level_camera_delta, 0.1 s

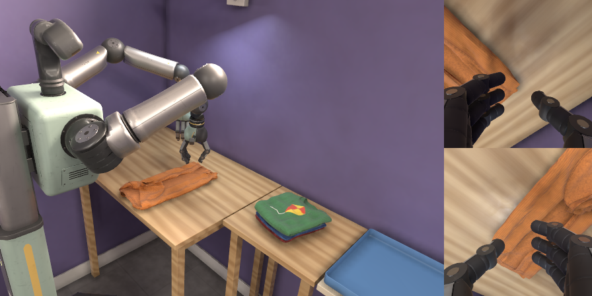R -74 636 1227, -4 100 3, -100 -4 5, 33, tips 0 -26 145, 23 25 147, 0 25 147, -23 25 147. L -138 636 1451, 0 100 1, 3 -1 100, 33, tips 0 26 145, 23 -25 147, 0 -25 147, -23 -25 147. Base. Camera 788, 3 43 90, 100 -6 0

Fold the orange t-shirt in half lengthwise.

R506505507500495500501t500500500i500500500m500500500r500500500 L504506500499505500501t500499500i500501500m500501500r500500500 B500500500
